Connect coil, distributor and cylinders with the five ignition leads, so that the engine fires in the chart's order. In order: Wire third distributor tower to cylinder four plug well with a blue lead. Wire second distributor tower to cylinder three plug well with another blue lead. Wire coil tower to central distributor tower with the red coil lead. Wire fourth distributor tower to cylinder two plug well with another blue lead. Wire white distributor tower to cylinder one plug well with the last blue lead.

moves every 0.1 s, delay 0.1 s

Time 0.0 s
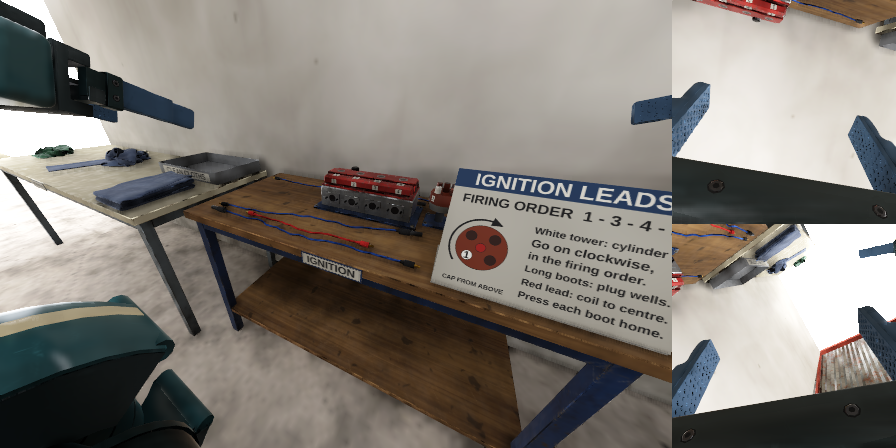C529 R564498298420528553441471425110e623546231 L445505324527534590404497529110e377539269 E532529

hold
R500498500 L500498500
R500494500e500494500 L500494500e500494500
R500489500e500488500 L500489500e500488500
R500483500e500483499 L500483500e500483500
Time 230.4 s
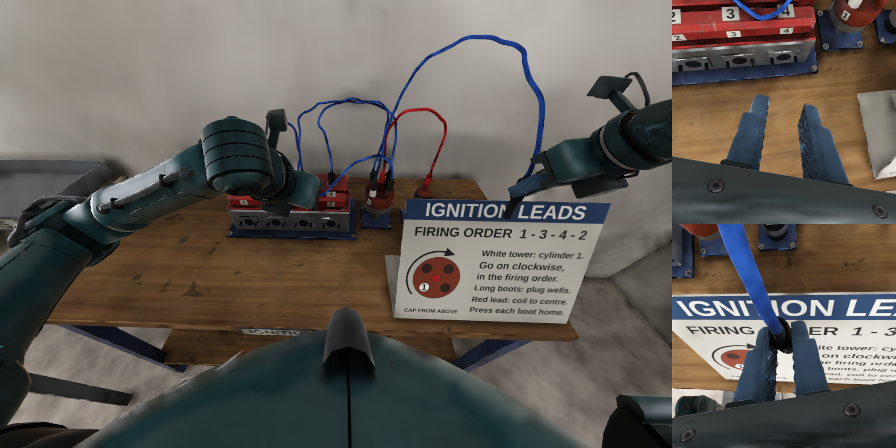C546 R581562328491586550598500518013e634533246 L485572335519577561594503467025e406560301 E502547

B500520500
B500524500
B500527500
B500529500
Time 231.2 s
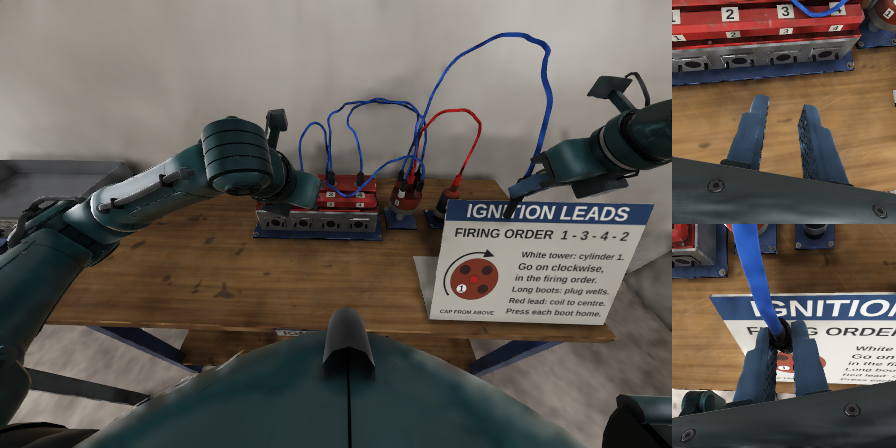C546 R581562328491586550598500518013e634533246 L485572335519577561594503467025e406560301 E502547

B499538500
B499539500
B500539500
B500538500
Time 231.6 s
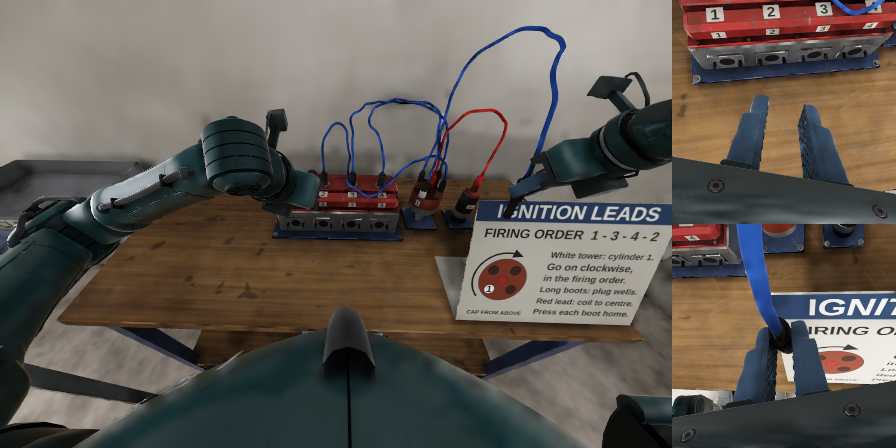C546 R581562328491586550598500518013e634533246 L486572335519577561594503467025e407560301 E502547

B500537500
B500536500
B500535500
B500532500
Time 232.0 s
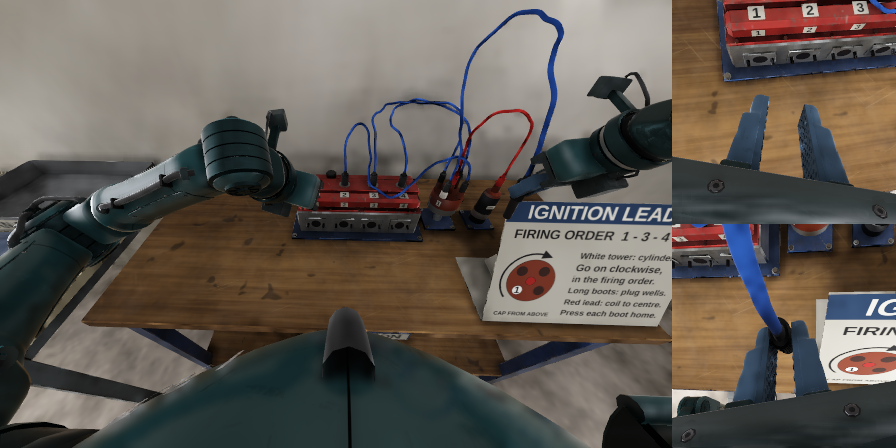C546 R581562328491586550598500518013e634533246 L485572335519577561594503467025e406560301 E502547

B500529500
B500526500
B500523500
B500520500
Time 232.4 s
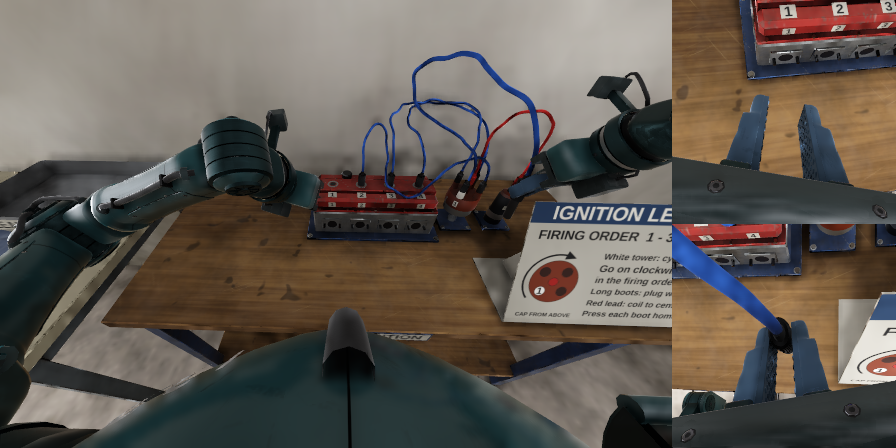C546 R581562328491586550598500518013e635533246 L485572335519577561594503467025e408560301 E502547

B500516500
B500512500
B500507500
hold
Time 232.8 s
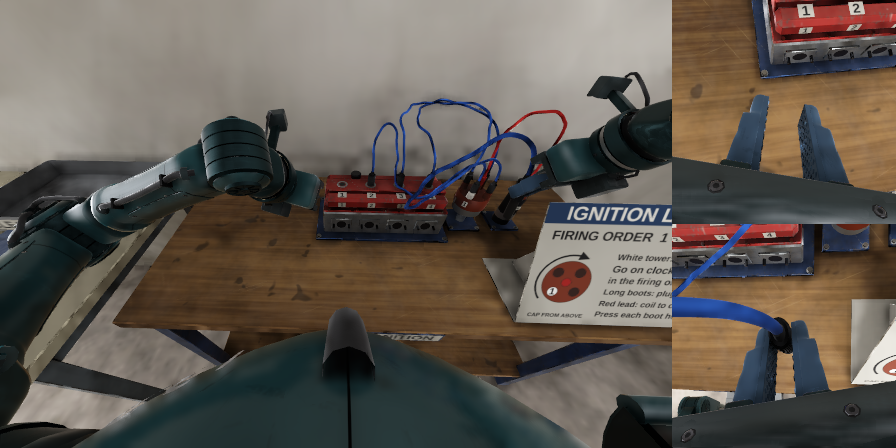C546 R581562328491586550598500518013e634533246 L486572335519577561594503467025e407560301 E502547

hold
hold
hold
hold
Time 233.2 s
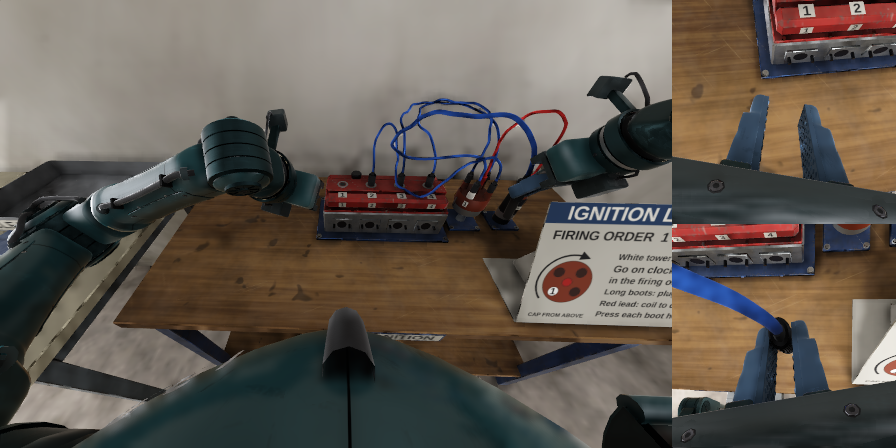C546 R581562328491586550598500518013e634533246 L485572335519577561594503467025e406560301 E502547

hold
hold
hold
hold
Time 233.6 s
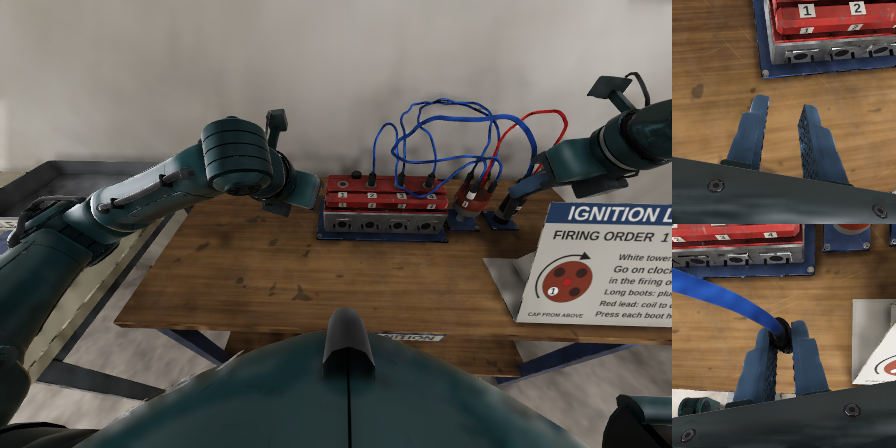C546 R581562328491586550598500518013e634533246 L485572335519577561594503467025e406560301 E502547

hold
hold
hold
hold
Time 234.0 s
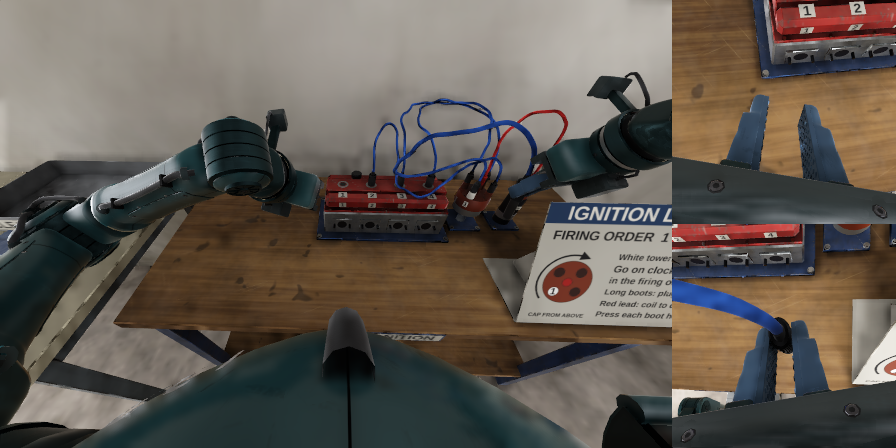C546 R581562328491586550598500518013e634533246 L485572335519577561594503467025e406560301 E502547

hold
hold
hold
hold
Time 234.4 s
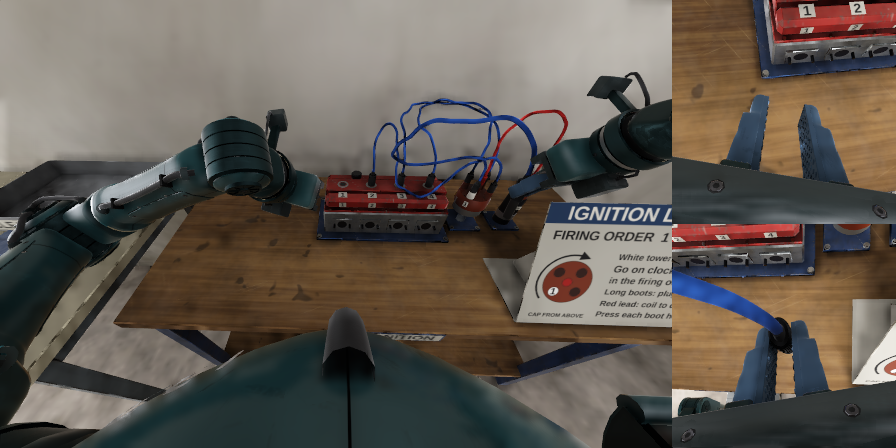C546 R581562328491586550598500518013e634533246 L485572335519577561594503467025e406560301 E502547

hold
hold
hold
hold
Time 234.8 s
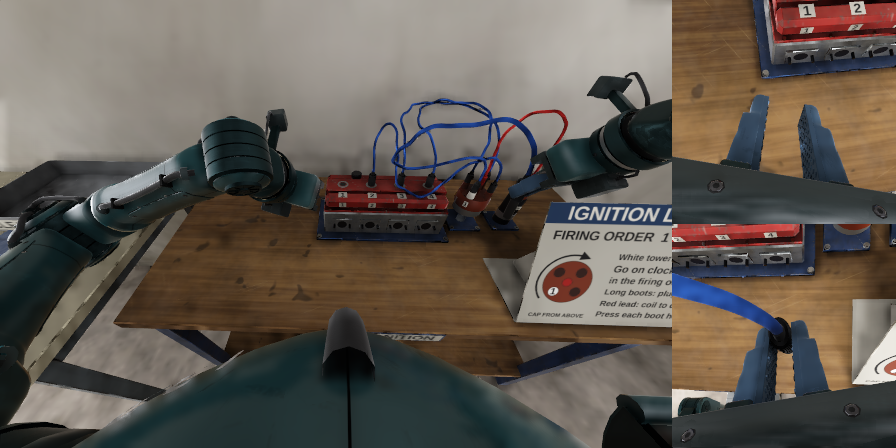C546 R581562328491586550598500518013e634533246 L485572335519577561594503467025e406560301 E502547

hold
hold
hold
R494502504 L496500500
